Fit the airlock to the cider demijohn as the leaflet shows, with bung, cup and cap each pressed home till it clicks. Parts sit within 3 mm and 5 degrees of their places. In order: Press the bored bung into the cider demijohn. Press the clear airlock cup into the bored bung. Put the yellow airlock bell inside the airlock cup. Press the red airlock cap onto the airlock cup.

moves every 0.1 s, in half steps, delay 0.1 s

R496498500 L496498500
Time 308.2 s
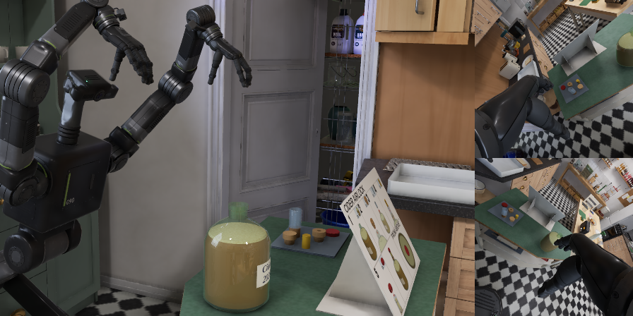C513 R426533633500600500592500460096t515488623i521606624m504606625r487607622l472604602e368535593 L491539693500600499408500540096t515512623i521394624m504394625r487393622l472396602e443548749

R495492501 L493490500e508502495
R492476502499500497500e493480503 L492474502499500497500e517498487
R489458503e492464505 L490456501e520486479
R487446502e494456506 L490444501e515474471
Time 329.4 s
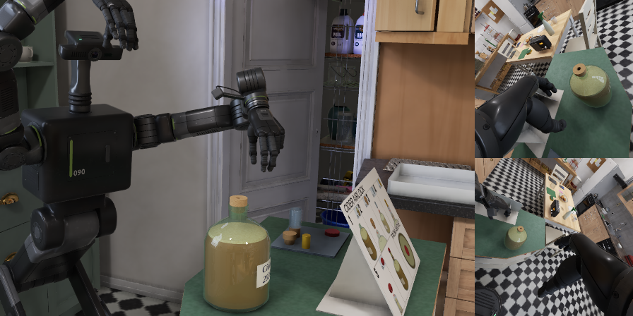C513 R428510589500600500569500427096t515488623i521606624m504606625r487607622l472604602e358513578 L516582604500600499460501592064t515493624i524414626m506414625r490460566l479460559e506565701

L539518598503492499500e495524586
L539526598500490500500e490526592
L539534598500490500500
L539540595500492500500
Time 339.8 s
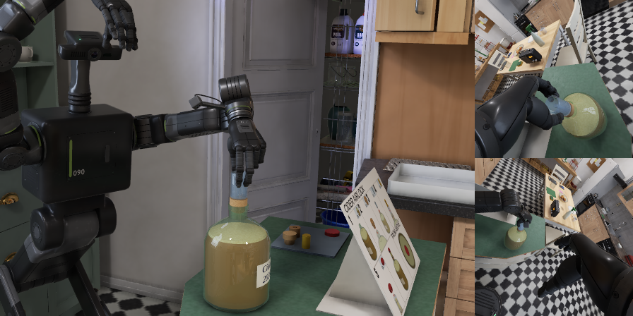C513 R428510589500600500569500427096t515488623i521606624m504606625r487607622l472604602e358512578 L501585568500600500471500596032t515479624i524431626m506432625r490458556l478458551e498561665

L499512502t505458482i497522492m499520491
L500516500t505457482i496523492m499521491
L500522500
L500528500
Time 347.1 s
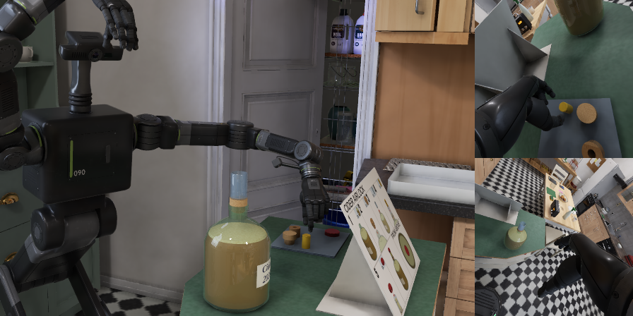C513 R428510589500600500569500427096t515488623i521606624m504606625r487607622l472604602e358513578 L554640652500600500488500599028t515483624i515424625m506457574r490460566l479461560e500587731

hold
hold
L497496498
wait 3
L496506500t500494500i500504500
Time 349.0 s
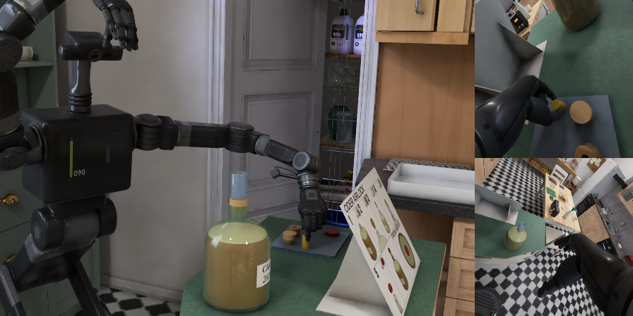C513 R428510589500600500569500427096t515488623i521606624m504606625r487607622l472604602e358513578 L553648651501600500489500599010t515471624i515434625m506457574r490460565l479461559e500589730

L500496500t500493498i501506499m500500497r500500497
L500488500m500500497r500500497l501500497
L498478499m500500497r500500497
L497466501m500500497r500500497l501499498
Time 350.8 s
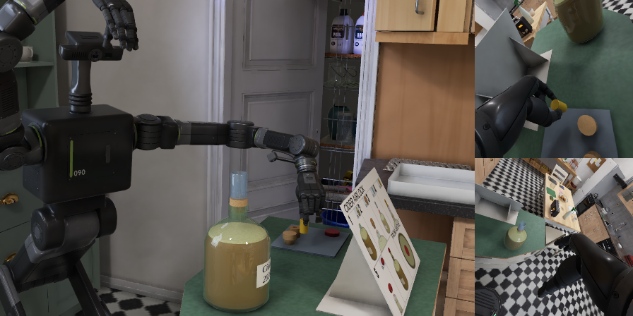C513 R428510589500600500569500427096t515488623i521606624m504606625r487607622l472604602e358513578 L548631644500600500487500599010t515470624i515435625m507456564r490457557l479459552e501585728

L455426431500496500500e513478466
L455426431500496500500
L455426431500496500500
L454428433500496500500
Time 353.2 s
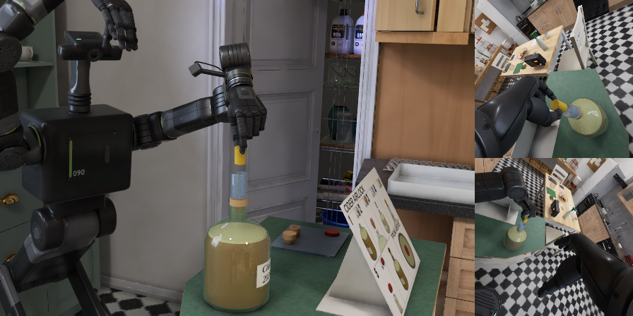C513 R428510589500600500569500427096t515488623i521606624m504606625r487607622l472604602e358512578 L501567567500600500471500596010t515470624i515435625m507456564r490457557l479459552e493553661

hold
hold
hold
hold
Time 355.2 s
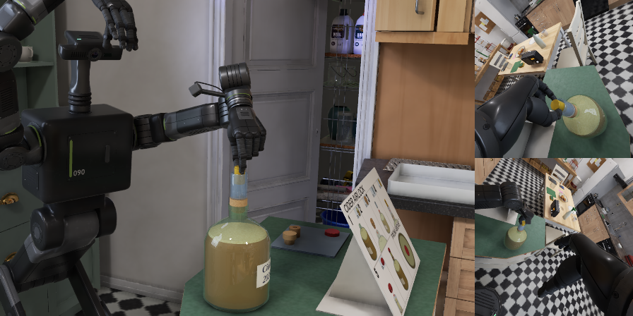C513 R428510589500600500569500427096t515488623i521606624m504606625r487607622l472604602e358512578 L501577568500600500471500596010t515470624i515435625m507456564r490457557l479459552e497558664

hold
hold
Lt500496499i501505499
L497498501t500499500i500502500
Lt500501500i500499500
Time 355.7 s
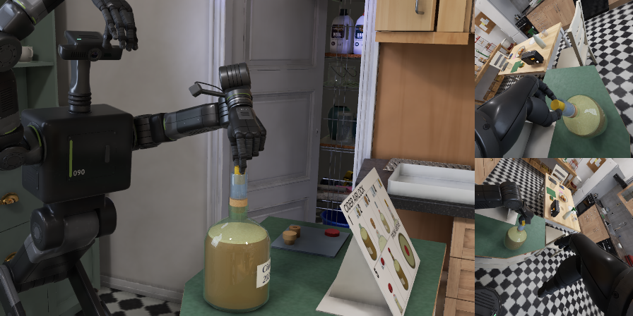C513 R428510589500600500569500427096t515488623i521606624m504606625r487607622l472604602e358512578 L501577568500600500471500596011t515471624i515434625m507456564r490457557l479459552e497558664

Lt500501500i500499500
Lt500502500i500498500
Lt500502500i500498500
Lt500505500i500495500m500500502r500501501l500500501
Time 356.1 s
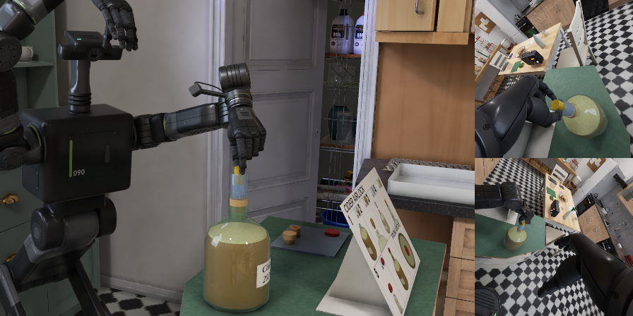C513 R428510589500600500569500427096t515488623i521606624m504606625r487607622l472604602e358512578 L501577568500600500471500596014t515473624i515432625m507456564r490457557l479459552e497558664

Lt500505500i500496500m500501505r500502503l500501502
Lt500504500m500501507r500503504l500502505
Lm500500506r500501506
Lm500500505l500500503
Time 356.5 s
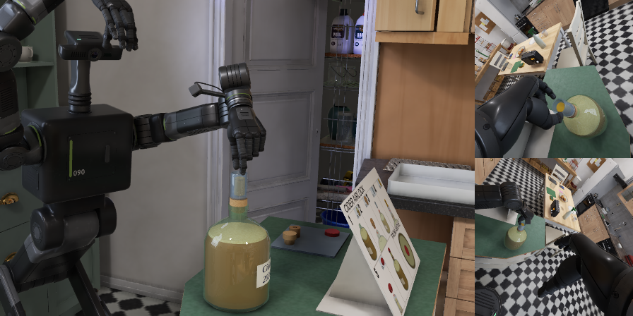C513 R428510589500600500569500427096t515488623i521606624m504606625r487607622l472604602e358512578 L501577568500600500471500596020t515478624i515428625m507457571r490460562l478461556e497558664

Lt500501500m500500502r500499503l501500502
Lm500500502r500500502
Lr500500502l500500502
hold
L497486501l500500501
L497476501
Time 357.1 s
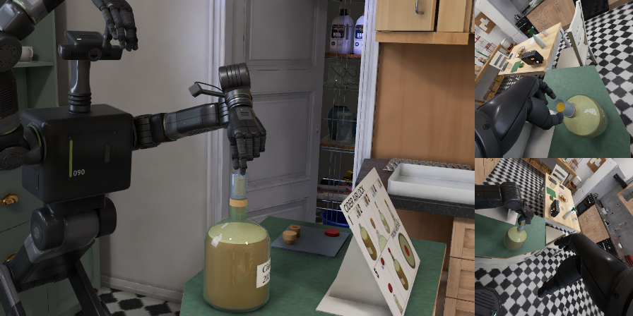C513 R428510589500600500569500427096t515488623i521606624m504606625r487607622l472604602e358512578 L501577568500600500471500596021t515478624i515428625m507457574r490460566l478461559e496557664

L496468502
L498472503
L499480502
hold
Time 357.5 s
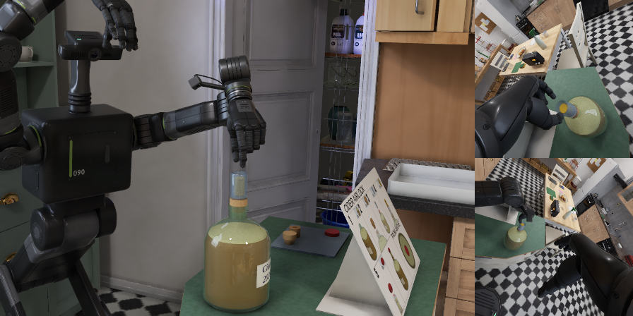C513 R428510589500600500569500427096t515488623i521606624m504606625r487607622l472604602e358512578 L501572568500600500471500596021t515478624i515428625m507457574r490460566l479461560e495555663

hold
hold
L501484505t500506500i500494500
L506474513500498500500t500512500i500489500
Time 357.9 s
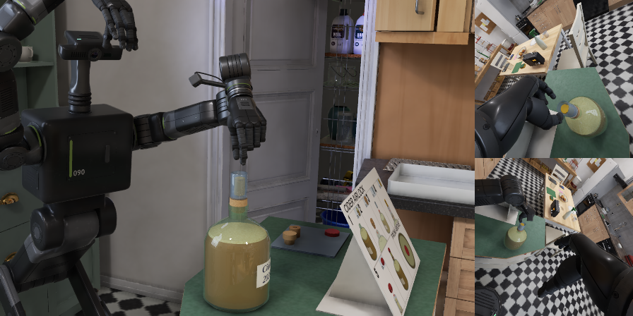C513 R428510589500600500569500427096t515488623i521606624m504606625r487607622l472604602e358512578 L501571568500600500471500596023t515480624i515426625m507457574r490460566l479461560e495555663

L519478535500496500500t500516500i500484500
L535496558500494500500t500513500
L552510577500492500500t500507500e533512573
L559518589500490500500
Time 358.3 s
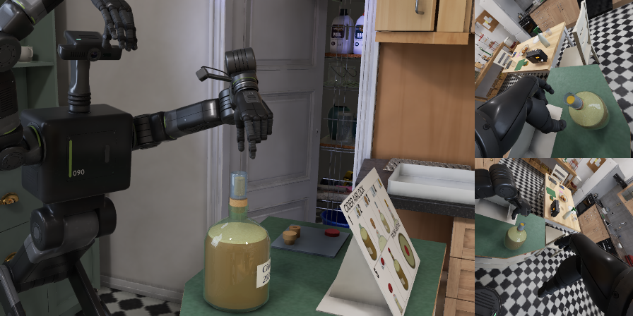C513 R428510589500600500569500427096t515488623i521606624m504606625r487607622l472604602e358512578 L508569578500600500467500594047t515496624i515411625m507456574r490460566l479461560e499555672

L560520591500490500500
L560522594502490501500
L560522591502490501500
L560524591500490500500e514524583
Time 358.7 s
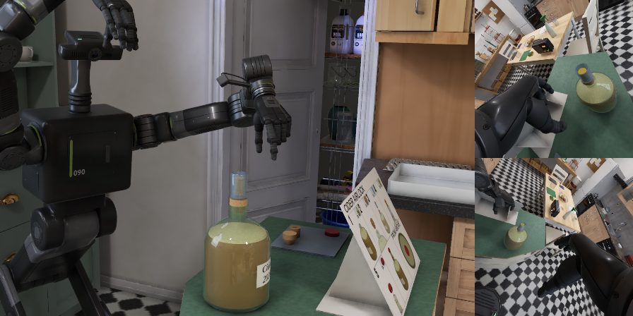C513 R428510589500600500569500427096t515488623i521606624m504606625r487607622l472604602e358512578 L521574597500600500460500592048t515496624i515411625m507456574r490460566l479461560e505561689

L558530590500490500500e511524583
L558534590500490500500e505528582
L557538588502492501500e501528577
L555544584502492501500
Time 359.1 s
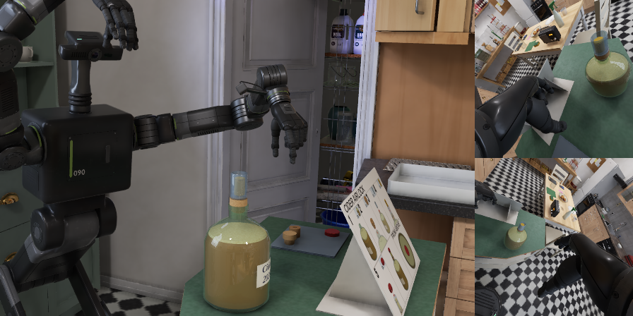C513 R428510590500600500569500427096t515488623i521606624m504606625r487607622l472604602e358512578 L532580614500600499455501589048t515496624i515411625m507456574r490460566l479461560e506565703

L554548581500490500500
L552550580500490500500
L551554582500490500500
L551556579501492498500
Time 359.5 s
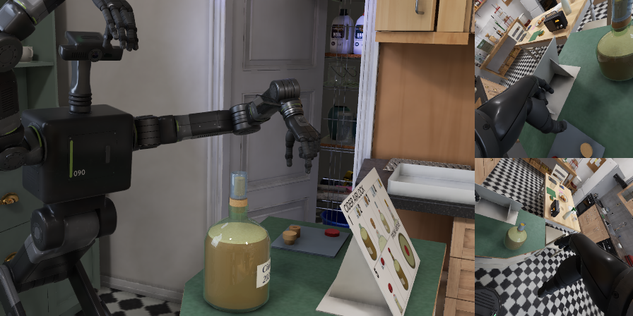C513 R428510589500600500569500427096t515488623i521606624m504606625r487607622l472604602e358513578 L543591631500600499449500586048t515496624i515411625m507456574r490460566l479461560e504571717

L549562578501492498500
L548564575500492500500
L548568573500492500500
L546568572500492500500
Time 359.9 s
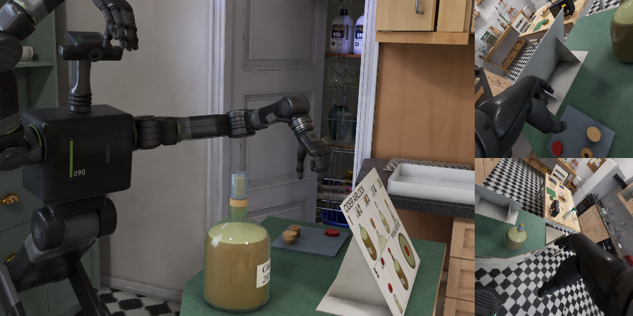C513 R428510589500600500569500427096t515488623i521606624m504606625r487607622l472604602e358513578 L555606649500600499443500582048t515496624i515411625m507456574r490460566l479461560e500578731

L546570572500492500500
L546570572500492500500
L547572570501492498500
L547572570501492498500
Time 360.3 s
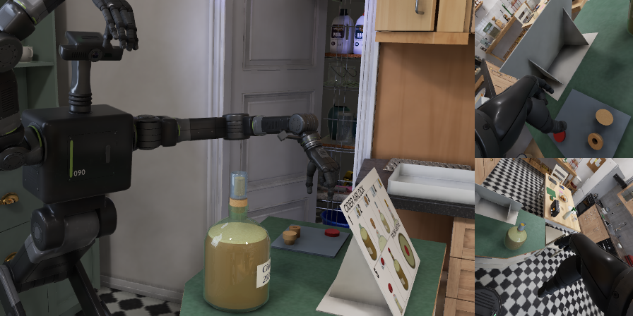C513 R428510590500600500569500427096t515488623i521606624m504606625r487607622l472604602e358513578 L565622664500600500439500579048t515496624i515411625m507456574r490460566l479461560e497581738

L545570569500492500500
L544570571500492500500
L539564560500492500500e498504503
L531556549501494498500
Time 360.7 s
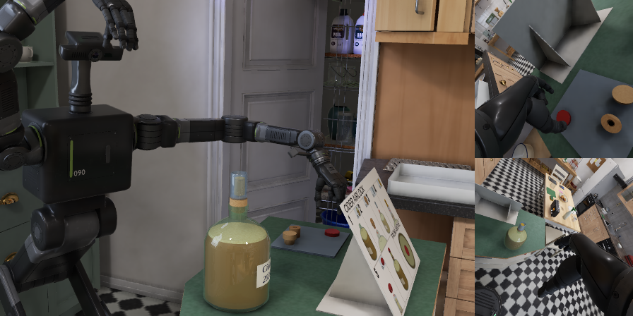C513 R428510590500600500569500427096t515488623i521606624m504606625r487607622l472604602e358513578 L574637678499600500435500576048t515496624i515411625m507456574r490460566l479461560e496583740

L519544530
L507538516
L501520503
hold
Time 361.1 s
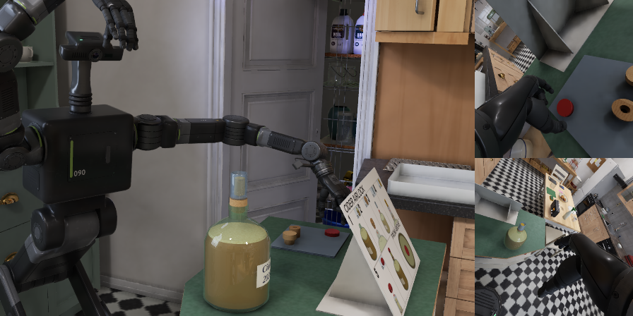C513 R428510589500600500569500427096t515488623i521606624m504606625r487607622l472604602e358513578 L577644682500600500434500575048t515496624i515411625m507456574r490460566l479461560e496584739

hold
L497496501
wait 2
L498496499
L498496496
hold
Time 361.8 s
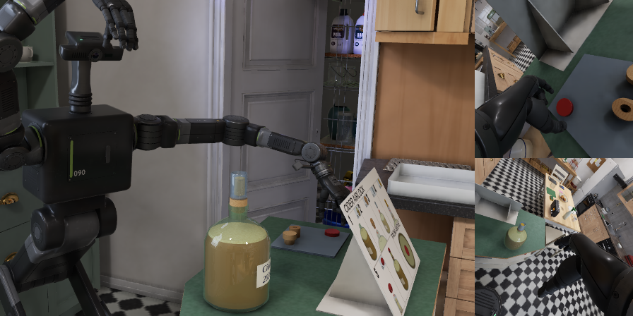C513 R428510589500600500569500427096t515488623i521606624m504606625r487607622l472604602e358513578 L577645682500600500434500575048t515496624i515411625m507456574r490460566l479461560e496585739

hold
hold
L498506499t500496500i500503500
L498518499t500494500i500505500
L498530499500498500500t500494500i500505500
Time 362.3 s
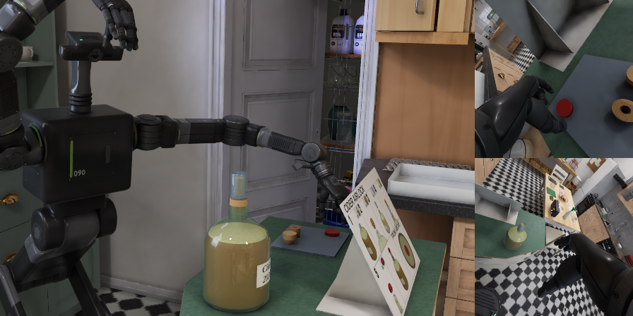C513 R428510590500600500569500427096t515488623i521606624m504606625r487607622l472604602e358513578 L577646682500600500434500575045t515494624i515412625m507456574r490460566l479461560e496585739

L500536500t500495500i500505500
L499534497t500496500i500505500
L498526499t500496500i500505500
L498512499t500497500i500505500
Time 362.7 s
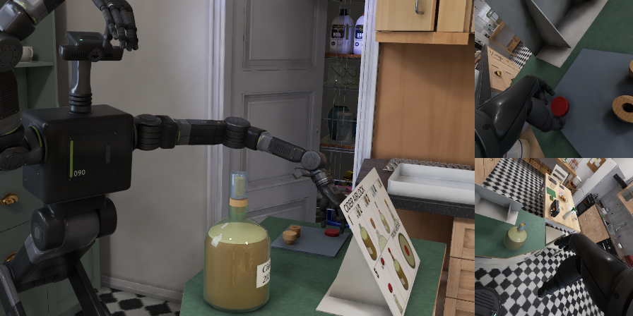C513 R428510590500600500569500427096t515488623i521606624m504606625r487607622l472604602e358513578 L578653682500600500433500574035t515488624i515419625m507456574r490460566l479461560e497587737

Lt500497500i500505500
Lt500496500i500505500
Lt500496500i500505500
Lt500501500i500502500
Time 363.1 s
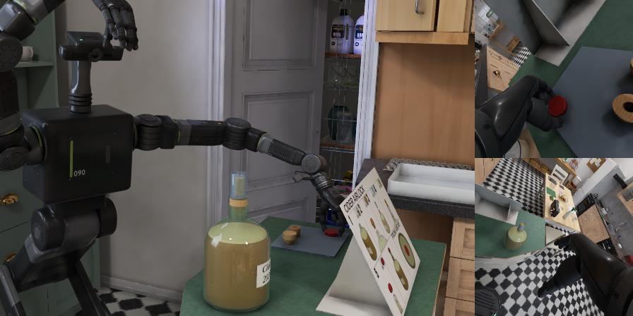C513 R428510589500600500569500427096t515488623i521606624m504606625r487607622l472604602e358513578 L578654682500600500433500574030t514485624i515425626m507456574r490460566l479461560e497587737

Lt501497500i501505500r500500499
Lt501492499i501509498m500500497r500500497l500500498
L497496501t501487499i501511498l501500497
L497488501m500500497r500500497
L498478499t501487498i501511498m500500497r500500497l501499497
L498466499m500500497r500500497
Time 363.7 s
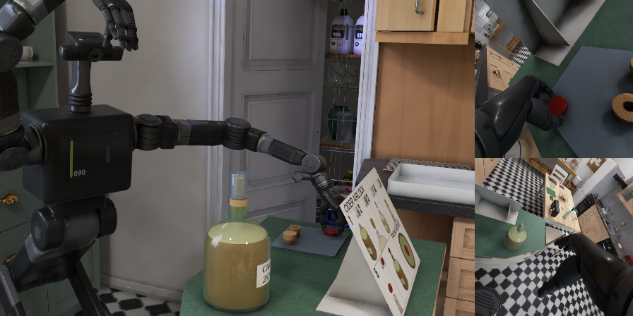C513 R428510589500600500569500427096t515488623i521606624m504606625r487607622l472604602e358513578 L578653682500600500433500574027t515483625i515426625m507456571r490460563l479461557e497587737

L498462499m500500497r500500497l500500498
L498464499t500488498m500500497r500500497l500500498
L497472498
L497482501m500500497r500499497l500499498
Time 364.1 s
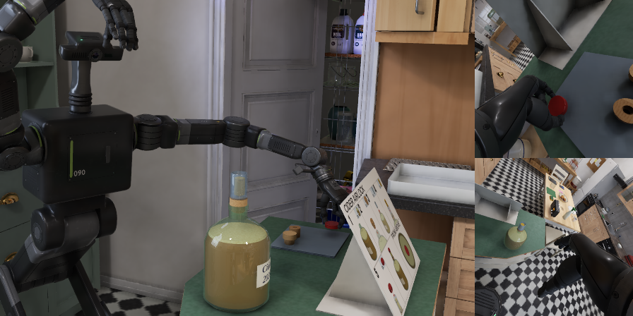C513 R428510589500600500569500427096t515488623i521606624m504606625r487607622l472604602e358513578 L578647682500600500433500574027t515483624i515426625m507456567r490460559l479460554e497585738

hold
hold
Lm500499498r499499499l500499499
hold
L493492491500502500500
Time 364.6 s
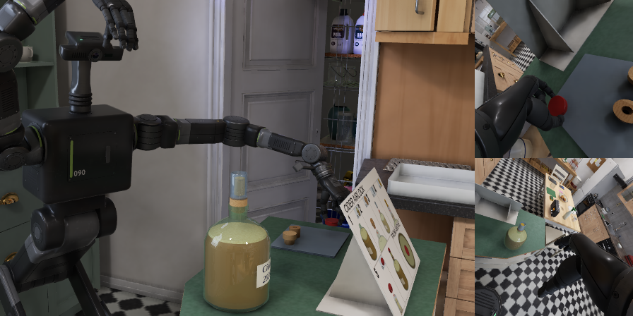C513 R428510589500600500569500427096t515488623i521606624m504606625r487607622l472604602e358513578 L578645682500600500433500574027t515483624i515426625m507455563r490458556l478458552e496585739

L487486483r500498499
L477474468498504499500
L467462454500506500500
L457450439500506500500
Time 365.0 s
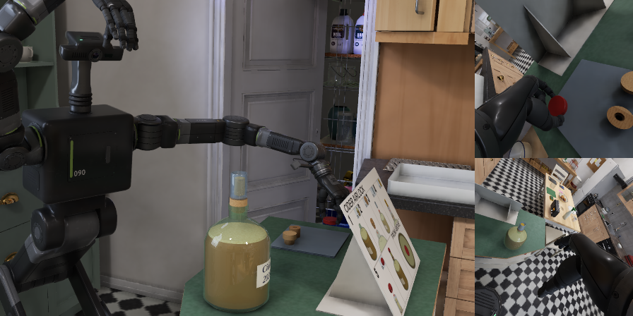C513 R428510590500600500569500427096t515488623i521606624m504606625r487607622l472604602e358513578 L574641676500600500435500576027t515483624i515426625m507455563r490457556l478458551e496584739

L448442427500508500500
L444438422500508500500
L441436419500510500500e509484485
L443436420500510500500
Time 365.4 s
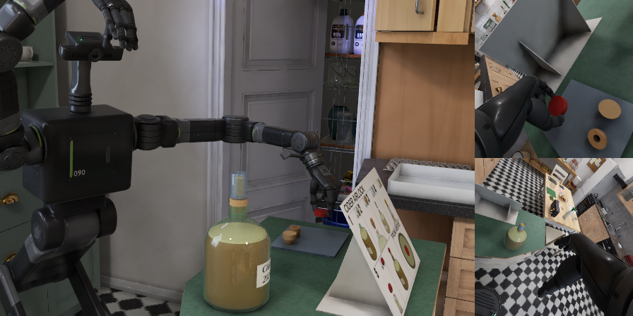C513 R428510589500600500569500427096t515488623i521606624m504606625r487607622l472604602e358513578 L563629660500600500440500580027t515483624i515426625m507455563r490457556l478458551e497582738

L445436421500510500500
L443438420499508502500
L443438420500508500500
L443436420500510500500
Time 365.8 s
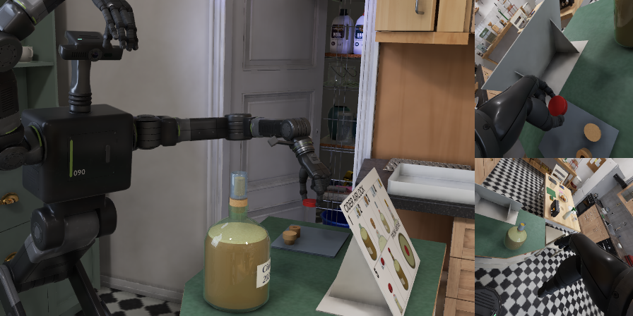C513 R428510589500600500569500427096t515488623i521606624m504606625r487607622l472604602e358513578 L552617644500600500445500583027t515483624i515426625m507455563r490457556l478458551e500580731

L443436420500510500500
L443436420500510500500
L443436420500510500500e517472440
L443436420500508500500
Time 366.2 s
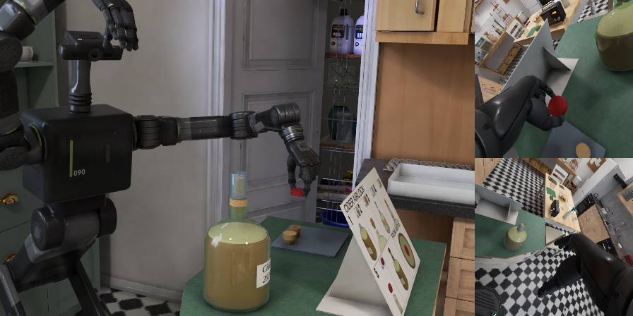C513 R428510589500600500569500427096t515488623i521606624m504606625r487607622l472604602e358513578 L541604627500600500451500587027t515483624i515426625m507455563r490457556l478458551e504576720

L440436420500508500500
L442438421500510500500
L442436421500510500500
L443436420500508500500e500464421
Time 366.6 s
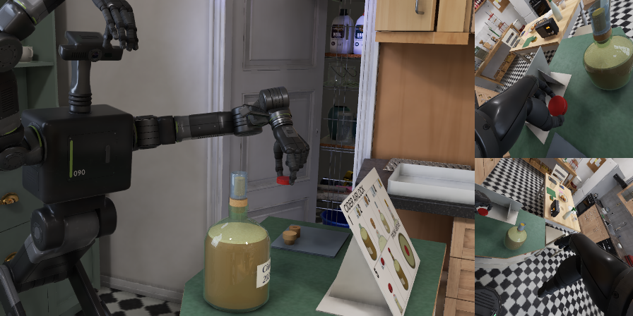C513 R428510589500600500569500427096t515488623i521606624m504606625r487607622l472604602e358513578 L530592611500600500456500590027t515483624i515426625m507455563r490457556l478458551e506570705

L441436419500508500500e494456424
L442438421498508499500e491460422
L442438421498510499500e486464417
L440436420500510500500e478460417
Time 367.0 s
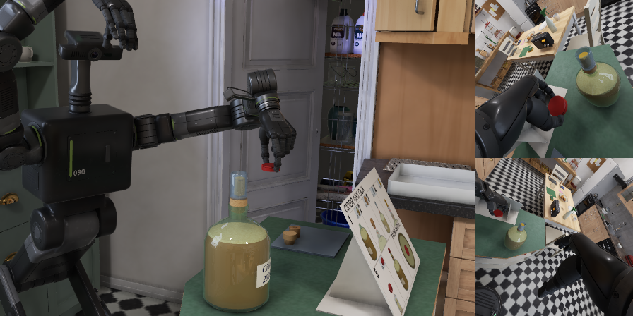C513 R428510589500600500569500427096t515488623i521606624m504606625r487607622l472604602e358513578 L518579594500600499462500593027t515483624i515426625m507455563r490457556l478458551e505562688

L442436421500508500500
L442440421498508499500
L441442419498510499500
L446466426498510499500
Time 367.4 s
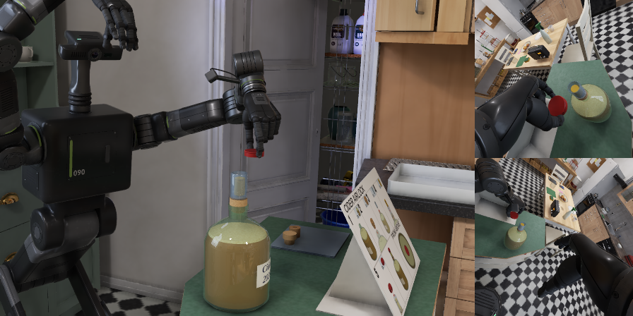C513 R428510589500600500569500427096t515488623i521606624m504606625r487607622l472604602e358512578 L507567577500600500468500595027t515483624i515426625m507455563r490457556l478458551e498553670

L454504440
L471536462500504500500
L487540483
L497530498
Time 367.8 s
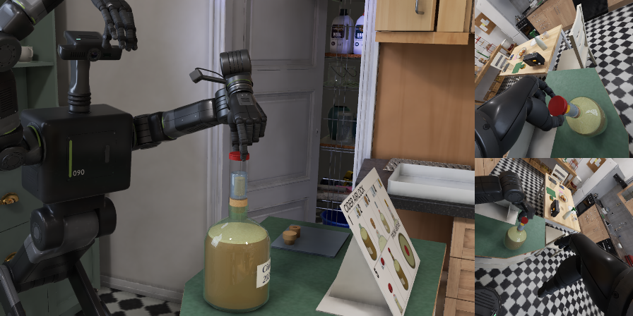C513 R428510589500600500569500427096t515488623i521606624m504606625r487607622l472604602e358512578 L501571568500600500472500596027t515483624i515426625m507455563r490457556l478458551e495555663

hold
hold
L497498501
hold
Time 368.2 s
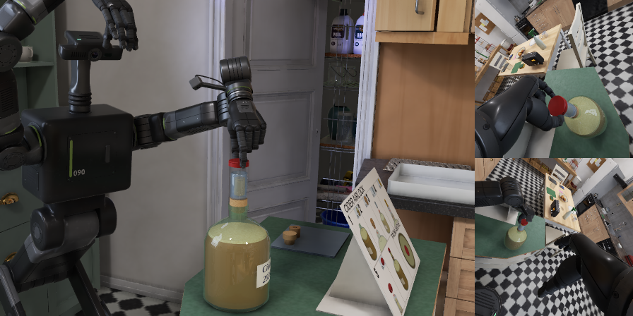C513 R428510589500600500569500427096t515488623i521606624m504606625r487607622l472604602e358512578 L501573568500600499472500596027t515483624i515426625m507455563r490457556l478458551e496556663

hold
hold
hold
L498498503
hold
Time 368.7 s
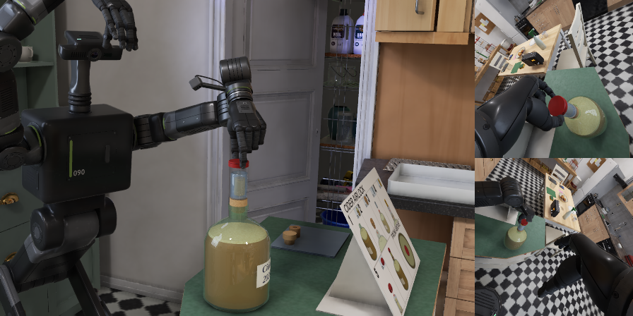C513 R428510589500600500569500427096t515488623i521606624m504606625r487607622l472604602e358512578 L501573568500600499472500596027t515483624i515426625m507455563r490457556l478458551e496556663

hold
L499498502
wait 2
L500504500
L501514498e501498503
L501520498e503504502
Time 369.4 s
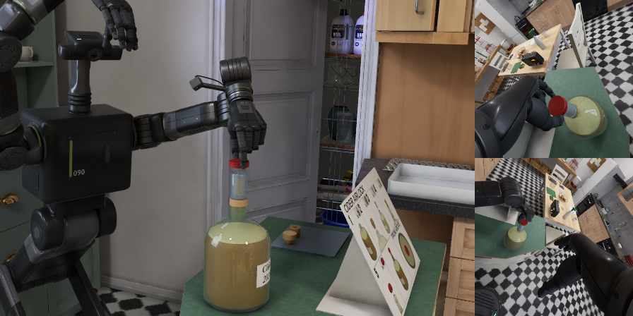C513 R428510589500600500569500427096t515488623i521606624m504606625r487607622l472604602e358512578 L501574568500600499472500596027t515483624i515426625m507455563r490457556l478458551e496556664

L500520500
L499522502
L499518502
hold
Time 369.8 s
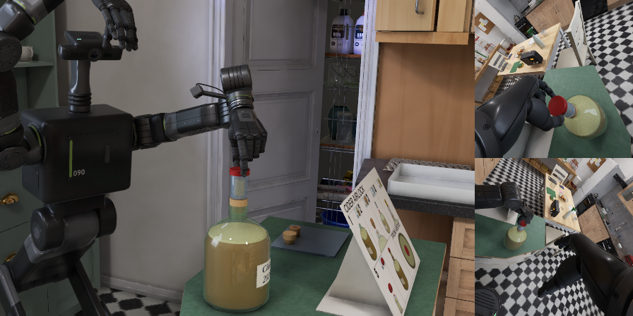C513 R428510589500600500569500427096t515488623i521606624m504606625r487607622l472604602e358512578 L501579567500600500472500596027t515483624i515426625m507455563r490457556l478458551e497558664

L499502502
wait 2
L499504502t501484497i502515497m500500501r500500501
L499506502t502472493i504527492r500501501
L499508502t503461487i505537486
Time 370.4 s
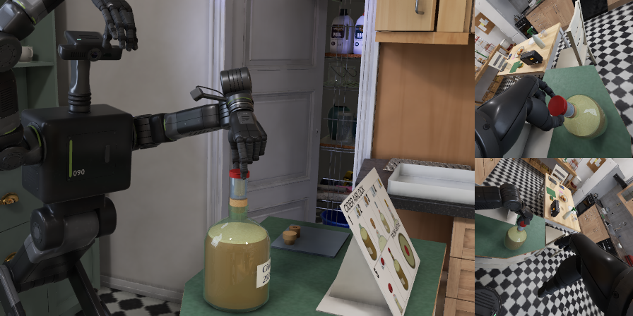C513 R428510589500600500569500427096t515488623i521606624m504606625r487607622l472604602e358512578 L501580568500600499472501596027t515483624i515426625m507455563r490457556l478458551e497559665

L499512502i505538485
L500516500t504461487r500499499
L500518500t506462487i502539485m500500499
L500520500t507461487i503538485
